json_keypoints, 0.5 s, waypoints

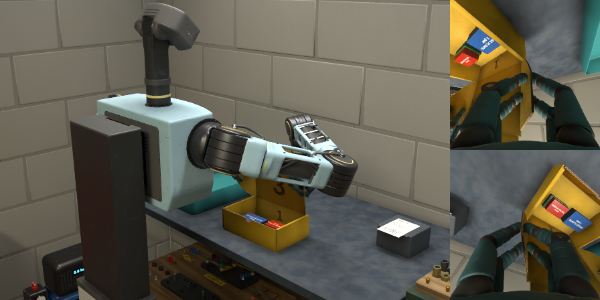R 521 -87 1030, 23 7 -97, -54 84 -7, 0, tips 19 -9 131, 19 5 129, -19 9 131, -19 -5 130. L 515 176 1009, 58 -31 -75, 54 84 7, 0, tips 19 12 131, 19 -3 129, -19 -10 130, -19 5 129. Base. Camera -736 -1130 1669, 63 71 -30, 74 -67 -1
{"right": {"points": [493.9, -95.1, 1146.4, 526.8, -95.0, 1030.5, 516.0, -78.3, 1029.2], "thumb": [19.0, -9.4, 130.7], "index": [18.6, 4.8, 129.3], "middle": [-18.6, 9.3, 130.6], "ring": [-18.6, -5.4, 129.7]}, "left": {"points": [445.6, 213.9, 1099.1, 520.8, 184.8, 1009.7, 510.1, 168.0, 1008.3], "thumb": [18.7, 11.6, 130.6], "index": [18.6, -3.1, 128.7], "middle": [-18.6, -10.1, 130.2], "ring": [-18.6, 5.0, 129.4]}, "base": [0.0, 0.0, 0.000]}

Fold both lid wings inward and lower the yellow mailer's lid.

{"right": {"points": [471.8, -72.2, 1139.9, 510.7, -80.3, 1026.2, 507.8, -60.3, 1025.6], "thumb": [18.7, -0.4, 126.8], "index": [18.6, -3.8, 124.7], "middle": [-18.6, -2.5, 125.1], "ring": [-18.6, 4.8, 125.0]}, "left": {"points": [419.2, 166.1, 1088.1, 506.6, 166.0, 1005.2, 503.8, 146.1, 1004.8], "thumb": [18.6, 4.3, 127.9], "index": [18.6, 3.7, 125.4], "middle": [-18.6, 0.0, 126.0], "ring": [-18.6, -3.6, 125.3]}, "base": [0.0, 0.2, 0.000]}
